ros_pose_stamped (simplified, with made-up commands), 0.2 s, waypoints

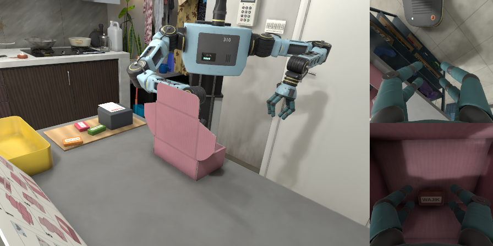R 533 -164 858, 7 -8 -99, 76 65 0, 71, tips 18 -44 131, 19 44 131, -19 44 131, -19 -44 131. L 345 254 961, 8 -21 -97, 1 98 -21, 33, tips 18 25 131, 19 -25 131, -19 -25 131, -19 24 131. Base. Camera 1325 -253 1334, -91 10 -40, 7 99 8
right_pose: {position: {x: 0.5330, y: -0.1645, z: 0.8579}, orientation: {x: 0.416, y: 0.908, z: -0.022, w: 0.047}}
right_gripper: {position: 0.0709}
right_thumb: {thumb_x: 0.0181, thumb_y: -0.0436, thumb_z: 0.1311}
right_index: {index_x: 0.0186, index_y: 0.0435, index_z: 0.1311}
right_middle: {middle_x: -0.0186, middle_y: 0.0436, middle_z: 0.1311}
right_ring: {ring_x: -0.0186, ring_y: -0.0435, ring_z: 0.1312}
left_pose: {position: {x: 0.3447, y: 0.2541, z: 0.9609}, orientation: {x: 0.003, y: 0.994, z: -0.104, w: 0.042}}
left_gripper: {position: 0.0334}
left_thumb: {thumb_x: 0.0181, thumb_y: 0.0249, thumb_z: 0.1311}
left_index: {index_x: 0.0186, index_y: -0.0246, index_z: 0.1312}
left_middle: {middle_x: -0.0186, middle_y: -0.0247, middle_z: 0.1311}
left_ring: {ring_x: -0.0186, ring_y: 0.0244, ring_z: 0.1309}
base: {forward: 0.0000, left: 0.0000, turn_left: 0.000}

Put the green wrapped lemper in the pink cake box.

right_pose: {position: {x: 0.5331, y: -0.1642, z: 0.9154}, orientation: {x: 0.416, y: 0.908, z: -0.023, w: 0.046}}
right_gripper: {position: 0.0712}
right_thumb: {thumb_x: 0.0181, thumb_y: -0.0438, thumb_z: 0.1311}
right_index: {index_x: 0.0186, index_y: 0.0439, index_z: 0.1311}
right_middle: {middle_x: -0.0186, middle_y: 0.0440, middle_z: 0.1311}
right_ring: {ring_x: -0.0186, ring_y: -0.0440, ring_z: 0.1312}
left_pose: {position: {x: 0.3444, y: 0.2540, z: 0.9610}, orientation: {x: 0.003, y: 0.994, z: -0.104, w: 0.043}}
left_gripper: {position: 0.0338}
left_thumb: {thumb_x: 0.0181, thumb_y: 0.0251, thumb_z: 0.1312}
left_index: {index_x: 0.0186, index_y: -0.0250, index_z: 0.1313}
left_middle: {middle_x: -0.0186, middle_y: -0.0250, middle_z: 0.1316}
left_ring: {ring_x: -0.0186, ring_y: 0.0247, ring_z: 0.1310}
base: {forward: 0.0001, left: 0.0000, turn_left: 0.000}
